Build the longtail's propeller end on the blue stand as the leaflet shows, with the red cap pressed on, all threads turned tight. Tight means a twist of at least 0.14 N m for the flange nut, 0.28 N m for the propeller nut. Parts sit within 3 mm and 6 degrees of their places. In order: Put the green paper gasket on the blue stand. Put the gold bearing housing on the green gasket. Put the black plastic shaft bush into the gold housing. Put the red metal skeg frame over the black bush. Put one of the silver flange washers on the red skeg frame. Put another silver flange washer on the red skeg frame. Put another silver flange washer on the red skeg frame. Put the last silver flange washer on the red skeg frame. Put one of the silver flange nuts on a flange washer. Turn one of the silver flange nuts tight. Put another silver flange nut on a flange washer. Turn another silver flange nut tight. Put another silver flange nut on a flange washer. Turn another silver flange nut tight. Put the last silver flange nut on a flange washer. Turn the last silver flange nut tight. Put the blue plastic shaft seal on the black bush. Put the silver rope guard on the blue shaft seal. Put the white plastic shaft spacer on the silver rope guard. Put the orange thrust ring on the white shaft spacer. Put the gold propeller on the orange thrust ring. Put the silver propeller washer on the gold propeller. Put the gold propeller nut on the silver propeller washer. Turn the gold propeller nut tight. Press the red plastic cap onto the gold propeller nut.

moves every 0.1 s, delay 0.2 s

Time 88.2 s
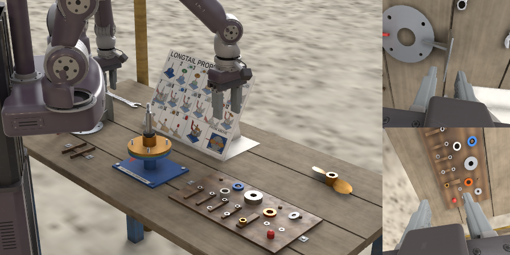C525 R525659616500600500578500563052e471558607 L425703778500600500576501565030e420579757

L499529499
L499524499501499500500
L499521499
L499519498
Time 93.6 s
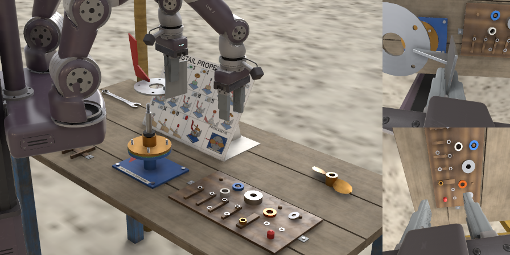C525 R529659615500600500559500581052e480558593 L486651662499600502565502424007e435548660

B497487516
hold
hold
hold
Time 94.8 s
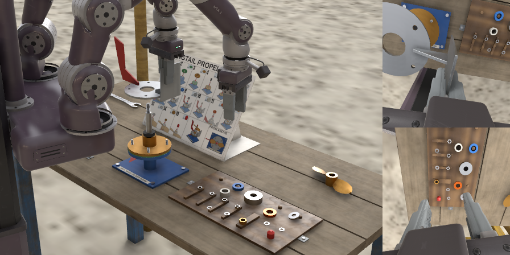C525 R531659617500600500552500585052e482558591 L484653660499600501571501429007e434548654

L498503501
hold
hold
hold
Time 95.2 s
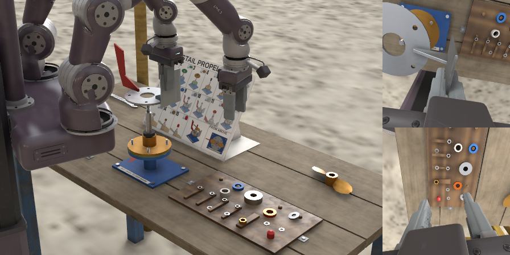C525 R531659616500600500552500585052e482558591 L484656661500600501571501430007e436549655

hold
hold
L498499501
hold
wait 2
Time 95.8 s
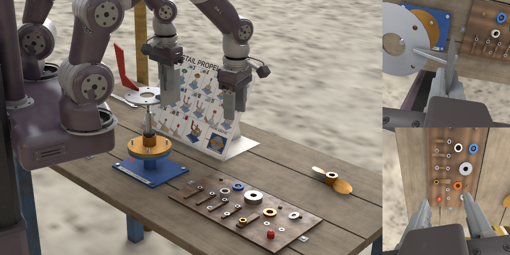C525 R531659616500600500552500585052e482558591 L484657661500600501571501430007e436549655

L500503497
L501509495501501501500
L501517497
L499524499
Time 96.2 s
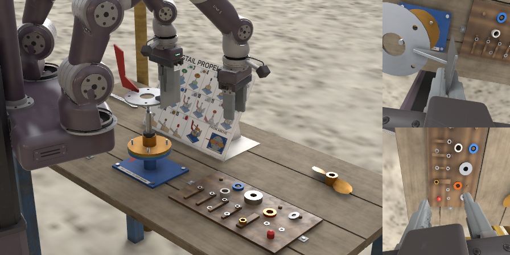C525 R530659616500600500552500585052e482558591 L484660660500600501571501429007e437551655

L498530500
L497535500
L498536500
L498535500
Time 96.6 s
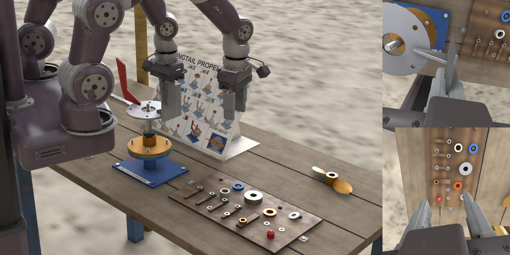C525 R531659616500600500552500585052e482558591 L484672659500600501571501429007e445558656

L498530500
L497522500
L498511500
L498502500
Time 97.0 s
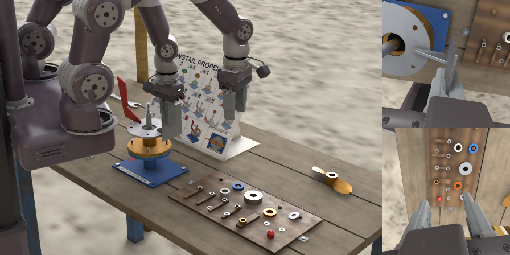C525 R531659616500600500552500585052e482558591 L484686659500600501571501429007e453567656

hold
hold
L499498501
L500499502500499500500
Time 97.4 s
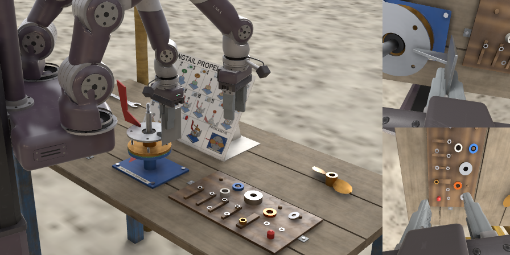C525 R530659616500600500552500585052e482558591 L484687659500600501571501429007e453567656

L500501501
L499503501501500501500
L498504500
L498503500
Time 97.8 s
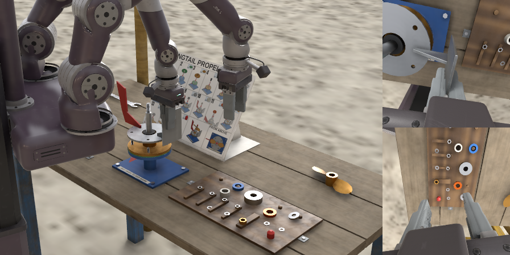C525 R531659616500600500552500585052e482558591 L485688660500600500571500430007e454568657

L498501500
hold
hold
hold
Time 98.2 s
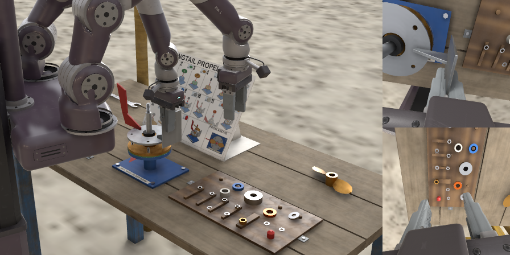C525 R531659616500600500552500585052e482558591 L485689660500600501571500430007e455569657

L499502500
L499506500
L499509500
L498509501
hold
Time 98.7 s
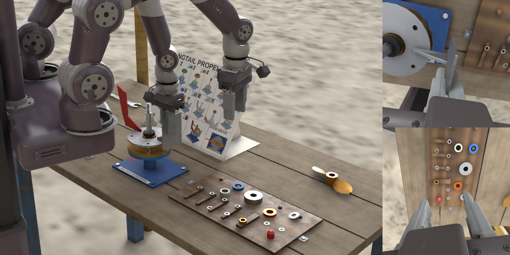C525 R531659616500600500552500585052e482558591 L485692660500600501571500430007e456572657

hold
L498498500
hold
L499499500
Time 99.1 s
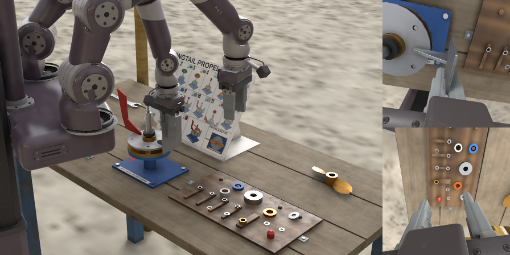C525 R531659616500600500552500585052e482558591 L485694660500600501571500430007e457573657

L499501500
L499504500
L498506500
L498506500
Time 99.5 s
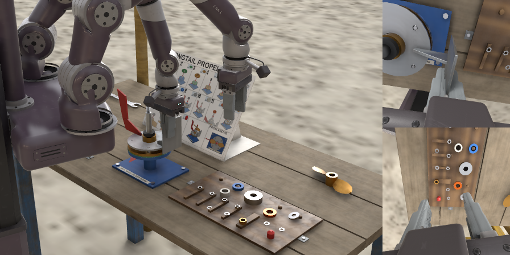C525 R531659616500600500552500585052e482558591 L485695660500600501571501430007e458574657

hold
hold
L499499501
hold
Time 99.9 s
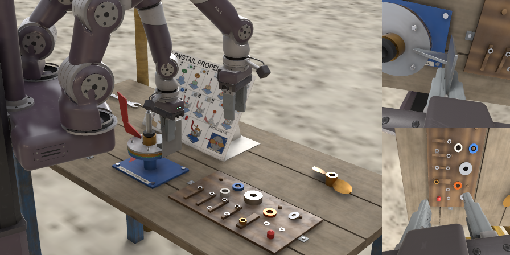C525 R531659616500600500552500585052e482558591 L485697660500600501571501430007e458575657

L499500501500500499523
hold
L498499500
hold
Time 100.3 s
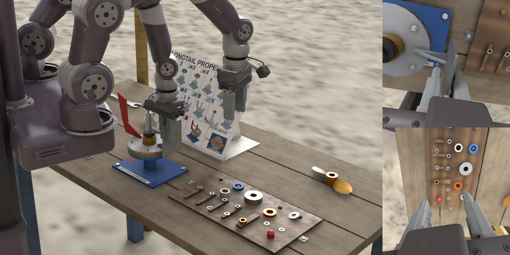C525 R531659616500600500552500585052e482558591 L485697660501600500571500430030e458575658

hold
hold
hold
hold
R498515498500502500475 L499486500
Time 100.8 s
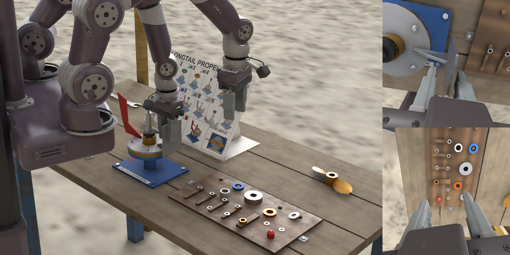C525 R531659616500600500552500585052e482558591 L484697660501600501571500430030e458575657

R497532495500504500500 L499471501
R497545493500505500500 L497461505
R497551493500505499500 L493457511
R496554493500505499500 L485460527
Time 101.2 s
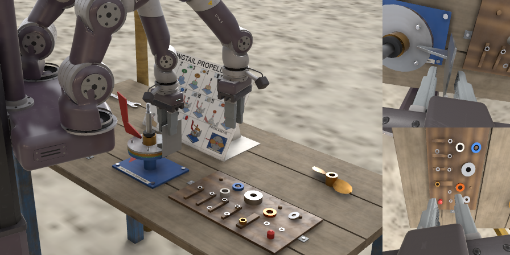C525 R530671615499600500556500583027e487563592 L484687661501600501571500430030e453567657

R496554493500506499500 L477465542
R496554493500506499500 L472469551
R496554493500506499500 L470471553
R496555493500506499500 L470475554
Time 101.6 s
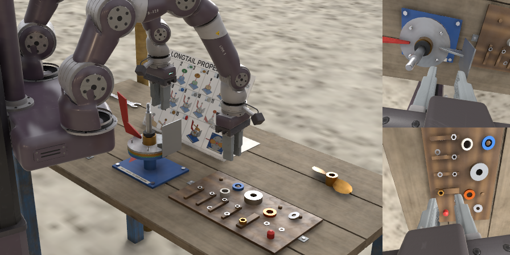C525 R529694612500600500563500578027e496578595 L476672676501600500571499430030e440556665

R496554492500506499500 L470478555
R497548493500505499500 L469482555
R497539494500504499500 L468486556
R498522497 L468489558
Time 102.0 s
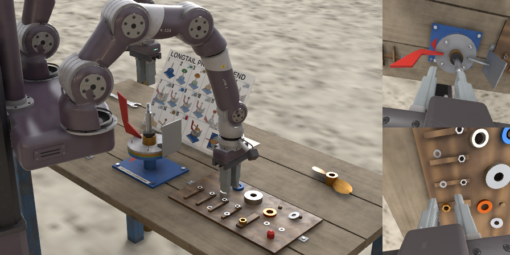C525 R527717609499600499569501573027e502595597 L464663699502600500571499430030e428551675

R499507499 L468492559
L467494558
L467497557501500501500
R499499499 L471498551
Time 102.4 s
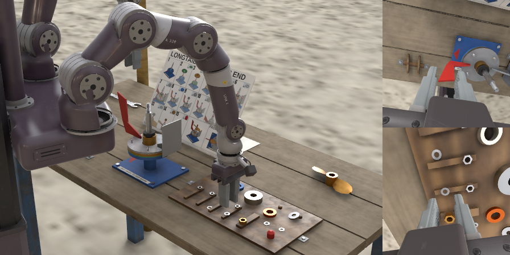C525 R527723608500600499570500571027e504600598 L450659726501600500571499430030e421552686

L476499542
L486499524501500501500
L494499508
hold
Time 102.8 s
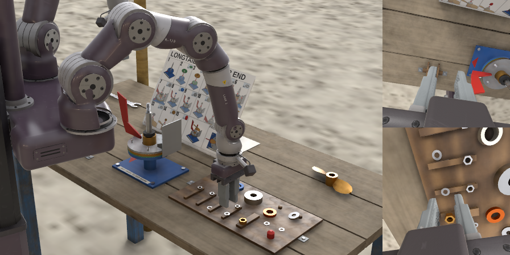C525 R527723608500600499570500571027e504600598 L442659741501600499571499430030e417556695

hold
hold
hold
hold
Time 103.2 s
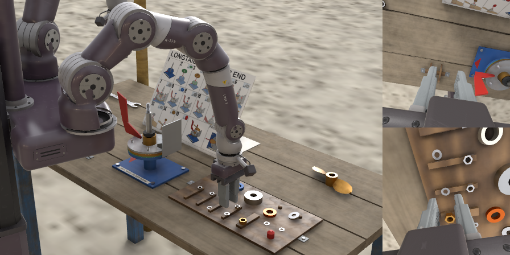C525 R527723608500600499570500571027e504600598 L442659741500600500571500430030e417556695

L500500499
hold
L500499498
hold
hold
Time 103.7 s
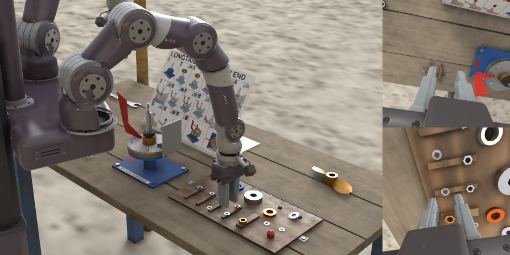C525 R527723608500600499570500571027e504600598 L442659741500600500571500430030e417556695

R500510499501501500495
R500520498
R500522498
R500518498
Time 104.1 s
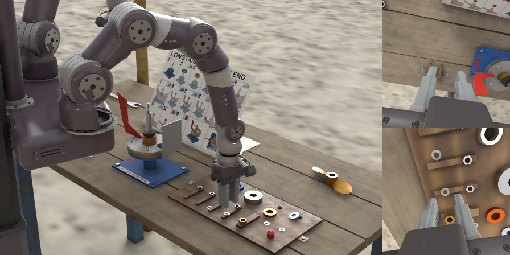C525 R527727608500600500571500571022e505604598 L442659741500600500571500430030e417556695

R499510499
hold
hold
hold
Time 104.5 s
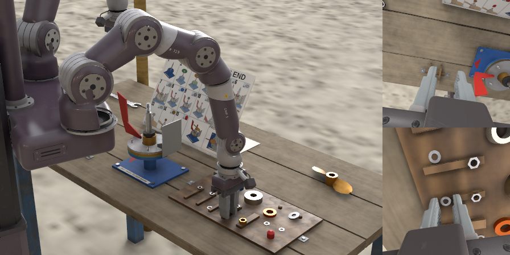C525 R527732608500600500571500571022e505608598 L442659741500600500571500430030e417556695

R499500499500500500478
hold
hold
hold
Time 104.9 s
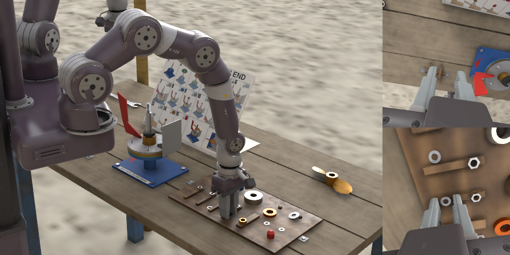C525 R527732608500600500571500571015e505609598 L442659741500600500571500430030e418556695

hold
hold
R497487500
R490475502500500500500
R470471508498500503500
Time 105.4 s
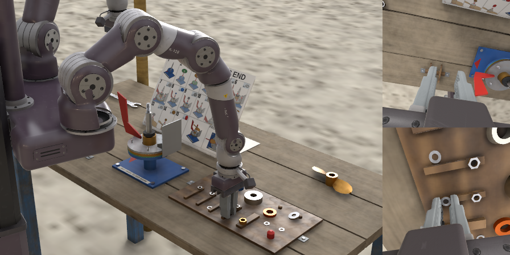C525 R527728608501600500571499571015e505607598 L442659741500600500571500430030e417556695

R450473513496500507500
R440475516495500508500
R439476516494500507500 L499499500
R439477516494500505500
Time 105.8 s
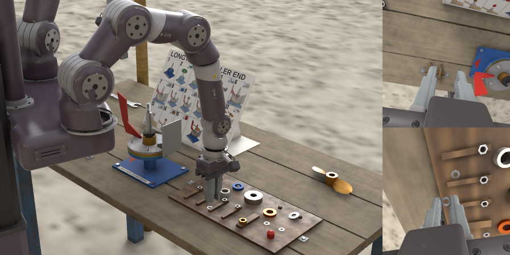C525 R506718614493600494571509570015e496594605 L442659741500600500571500430030e417556695

R440477516495500504500
R440477517496499502500
R442477520497499500500
R446478527498500498500
